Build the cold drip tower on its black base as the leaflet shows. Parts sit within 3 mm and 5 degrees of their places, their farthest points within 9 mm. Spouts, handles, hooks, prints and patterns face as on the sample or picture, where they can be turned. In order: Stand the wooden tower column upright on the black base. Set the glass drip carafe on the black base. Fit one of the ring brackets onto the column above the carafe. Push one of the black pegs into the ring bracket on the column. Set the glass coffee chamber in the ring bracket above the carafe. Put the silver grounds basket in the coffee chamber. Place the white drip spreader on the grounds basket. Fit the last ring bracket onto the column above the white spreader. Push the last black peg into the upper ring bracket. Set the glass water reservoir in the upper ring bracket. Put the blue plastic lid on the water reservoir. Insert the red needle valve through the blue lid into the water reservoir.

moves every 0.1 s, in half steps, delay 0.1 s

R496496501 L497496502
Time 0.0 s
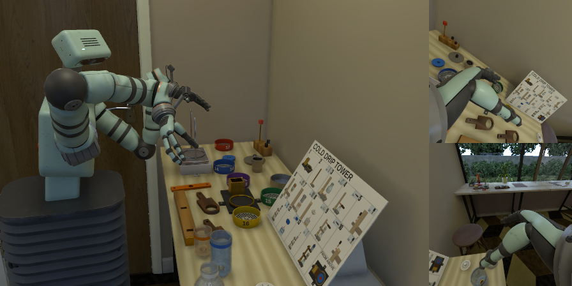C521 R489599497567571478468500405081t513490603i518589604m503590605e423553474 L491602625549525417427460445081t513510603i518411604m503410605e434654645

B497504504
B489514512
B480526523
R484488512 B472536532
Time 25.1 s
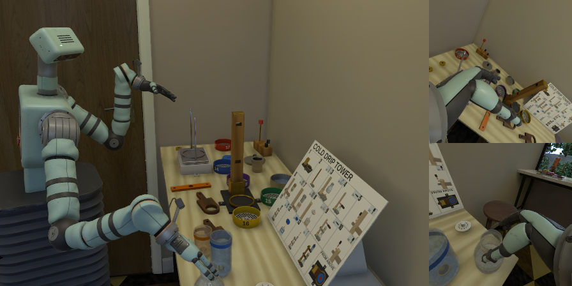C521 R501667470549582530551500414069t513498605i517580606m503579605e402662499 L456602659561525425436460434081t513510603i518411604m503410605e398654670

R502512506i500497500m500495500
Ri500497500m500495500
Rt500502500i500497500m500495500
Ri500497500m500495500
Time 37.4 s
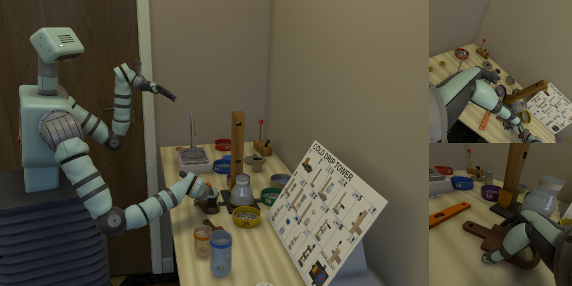C521 R498690601477582553592500539048t513498605i513580605m506537562e426668527 L456602659561525425436460434081t513510603i518411604m503410605e398654670

Rt500505500i500494500
hold
Rt500505500i500494500
Rt500504500i500494500
Rt500501500i500499500
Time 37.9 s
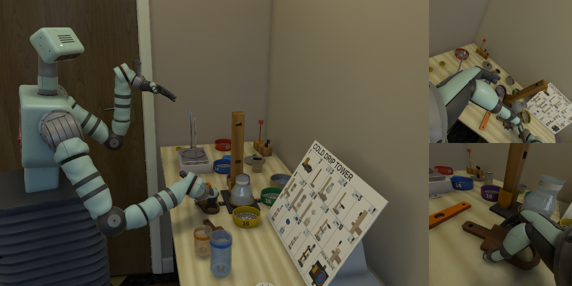C521 R498690601477582553592500539042t513502605i513576605m505537563e427668527 L456602659561525425436460434081t513510603i518411604m503410605e398654670

Rt500506500i500494500m500500499
Rt500512500i500488500m500500497
Rt500517499i501482499
Rm500500497
Rt501518499i502482499m500500497
hold
Rm500500497
hold
R498484501
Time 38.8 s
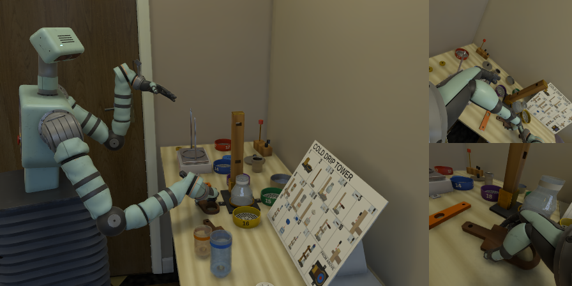C521 R498690601477582553592500539038t513504604i513573605m505537557e427668527 L456602659561525425436460434081t513510603i518411604m503410605e398654670

R500462500499500498500m500500498
R506440501497502500500
R517422499497504500500
R527412499496504498500m500501498
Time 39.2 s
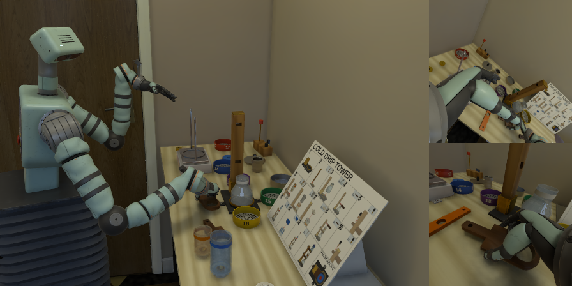C521 R499684601478582552592500539038t513504604i513573605m505537555e429666526 L456602659561525425436460434081t513510603i518411604m503410605e398654670

R534406499495504496500e556460507
R542408493494506499500e556456510
R551416484494508499500
R562430475496510498500
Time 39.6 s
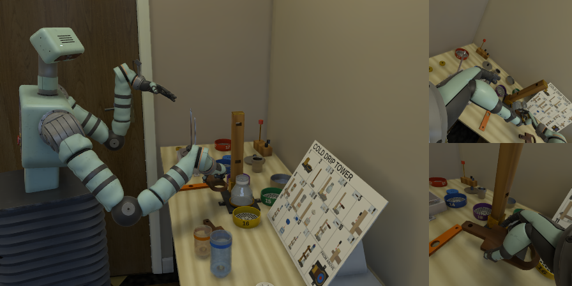C521 R507665600481584550594501535039t513504604i513573605m505538553e441657526 L456602659561525425436460434081t513510603i518411604m503410605e398654670

R573446464499512498500
R578466460503514500500
R579488465508520501500
R562500483508520501500
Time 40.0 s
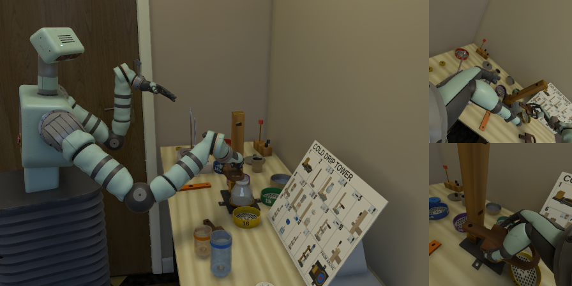C521 R521654594484585550596501528039t513504604i513573605m505538553e450647528 L456602659561525425436460434081t513510603i518411604m503410605e398654670

R533504510504514499500
R511502521502506499500
R501498514502502499500t502518499i500482498
hold
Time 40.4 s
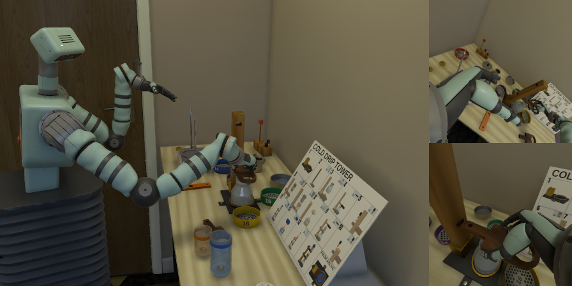C521 R533654593489582556599501517039t513504604i513573605m505538553e453645532 L456602659561525425436460434081t513510603i518411604m503410605e398654670

hold
hold
R496496501
R495496504498498497500
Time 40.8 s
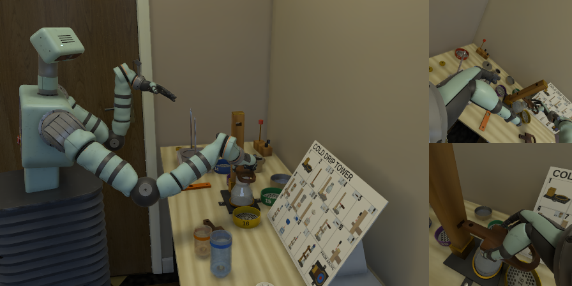C521 R533654593490582557599501517039t514504604i512572605m505538553e453645532 L456602659561525425436460434081t513510603i518411604m503410605e398654670

R496498508496494495500
R497498510495494496500
hold
hold
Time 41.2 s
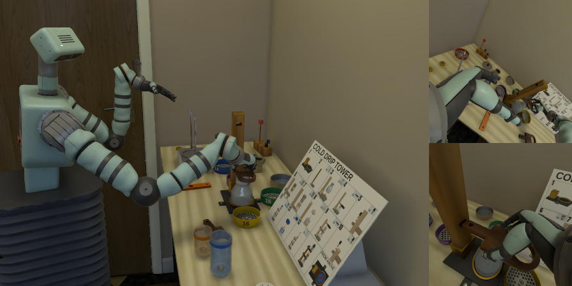C521 R533655594490583554598499520039t514504604i512572605m505538553e453645533 L456602659561525425436460434081t513510603i518411604m503410605e398654670

hold
hold
Rt499518499
R496494501
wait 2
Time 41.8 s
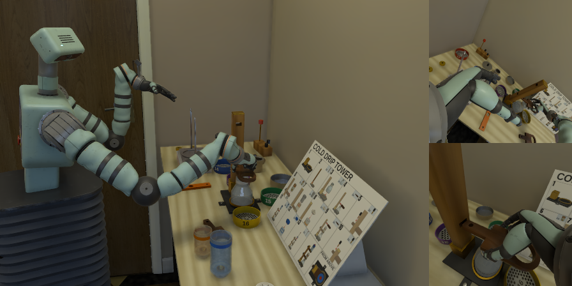C521 R533654594490584554598499520039t513504604i512572605m505538553e453645533 L456602659561525425436460434081t513510603i518411604m503410605e398654670

hold
hold
R498494504
R499494506
R498494507
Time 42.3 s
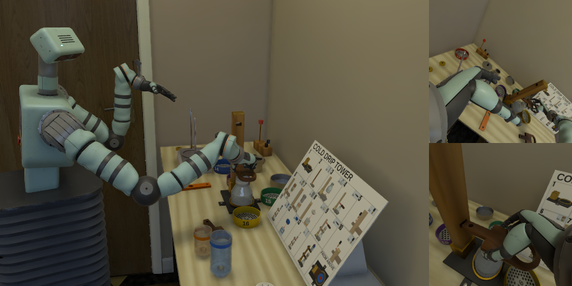C521 R533654595490584554598499520039t512504604i512573605m505538553e453645533 L456602659561525425436460434081t513510603i518411604m503410605e398654670

R495496506
R494496509
R494496509
R496494511
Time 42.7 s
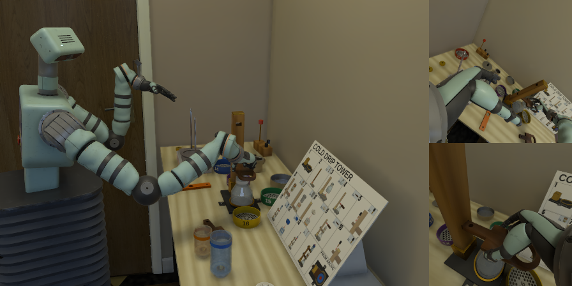C521 R532654596490584554598499520039t512504604i512573605m505538553e453645534 L456602659561525425436460434081t513510603i518411604m503410605e398654670

R496496511
R494496512
R494496512
R496496511
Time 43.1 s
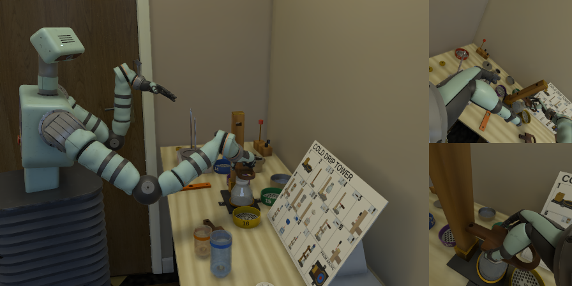C521 R532654598490584554598499520039t512504604i512573605m505538553e454645535 L456602659561525425436460434081t513510603i518411604m503410605e398654670

R496496511
R494496512
R494496512
R496494511
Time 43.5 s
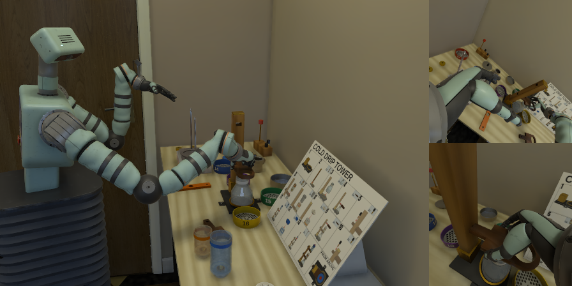C521 R532654601490584554598499520039t512504604i512573605m505538553e454645536 L456602659561525425436460434081t513510603i518411604m503410605e398654670

R496494511
R496496511
R494496512
R493496510
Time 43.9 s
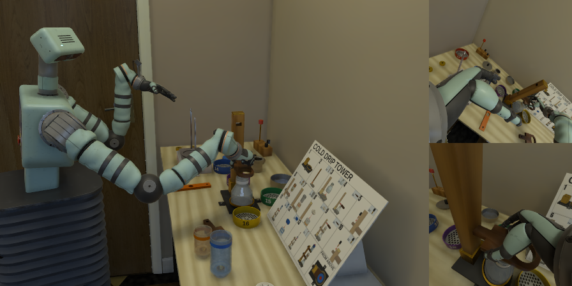C521 R531654603490584554598499520039t512504604i512573605m505538553e454645538 L456602659561525425436460434081t513510603i518411604m503410605e398654670

R494496509
R496496511
R494496512
R494496512
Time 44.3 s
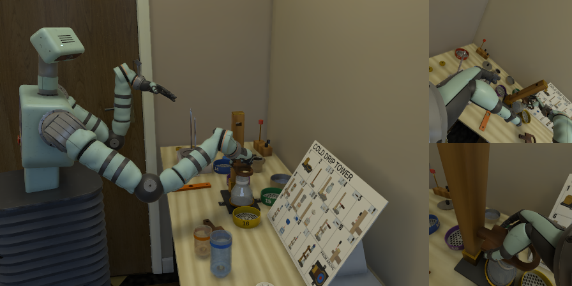C521 R531654605490584554598499520039t512504604i512573605m505538553e454645539 L456602659561525425436460434081t513510603i518411604m503410605e398654670

R496496511
R496496511
R496496511
R494494512
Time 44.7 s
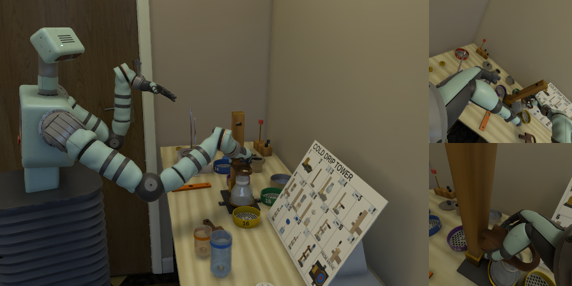C521 R530654608490584554598499520039t512504604i512573605m505538553e454645540 L456602659561525425436460434081t513510603i518411604m503410605e398654670

R494494512
R496496511
R496496511
R494496512
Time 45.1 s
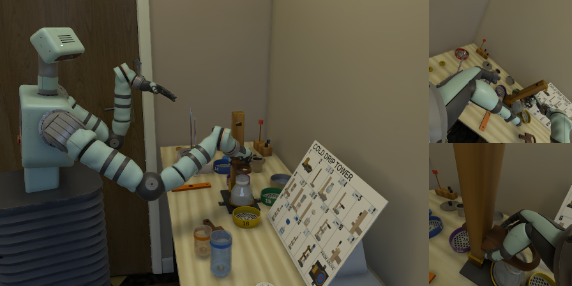C521 R530654610490584554598499520039t512504604i512573605m505538553e455645542 L456602659561525425436460434081t513510603i518411604m503410605e398654670

hold
hold
hold
Rt500513500i503487500
R496494501t500505500i501496500
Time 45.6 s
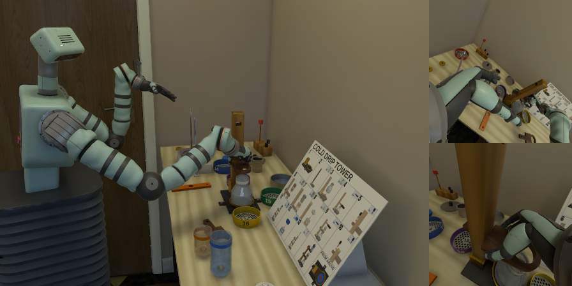C521 R530654611490584554598499520039t512504604i511573605m505538553e455645542 L456602659561525425436460434081t513510603i518411604m503410605e398654670

R496494498t500499500i500501500
Ri499501500
Rt500498500i499501500
R497492500t500498500i500502500
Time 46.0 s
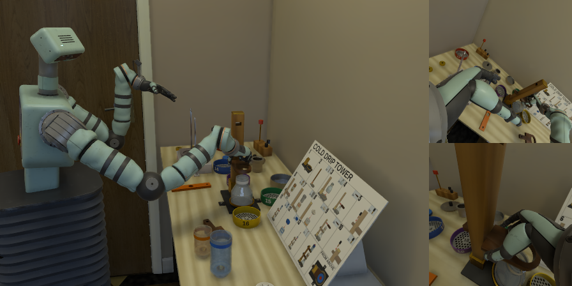C521 R529654611490584554598499520042t512502604i511575605m505538553e455645542 L456602659561525425436460434081t513510603i518411604m503410605e398654670

R500478493t500494500i500506500m500500501
R499464486t501493500i501509500m500499505e506490501
R499460486t501495500m500498506
R499462488i502503500m500499506
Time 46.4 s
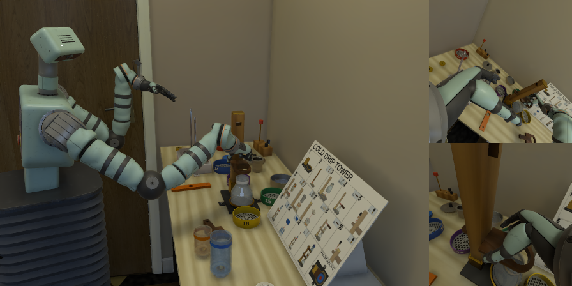C521 R530651610490584554598499520048t512498604i511579605m505538553e455644542 L456602659561525425436460434081t513510603i518411604m503410605e398654670

R500474493m500500505
R498490497
hold
Rm500500501
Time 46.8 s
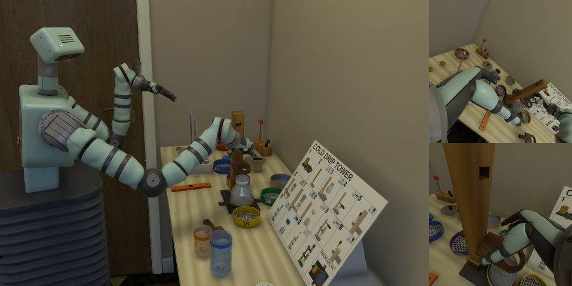C521 R530645607490584554598499520053t513495604i513584605m505536561e457642541 L456602659561525425436460434081t513510603i518411604m503410605e398654670

L494500499
L488520491506506498500e479520519
L483542481513514497500e456536534
L479568473515516496500e433552534
